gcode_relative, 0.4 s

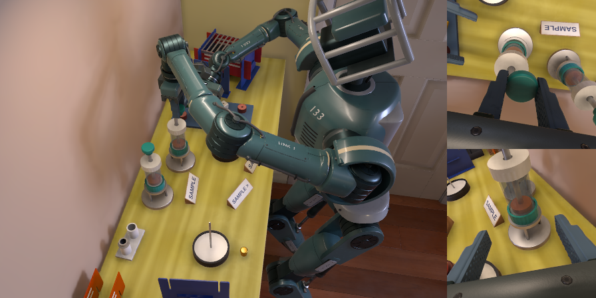R 458 -175 133, 39 82 -41, 90 -44 -1, 78. L 486 -69 253, -1 0 -100, 23 97 0, 32. Base. Camera 343 827 1075, 1 -67 -74, -100 -1 0

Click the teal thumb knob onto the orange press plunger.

T2 G91 G1 X11.0 Y-13.8 Z-4.5 A0.0 B0.0 C0.0 S23.2
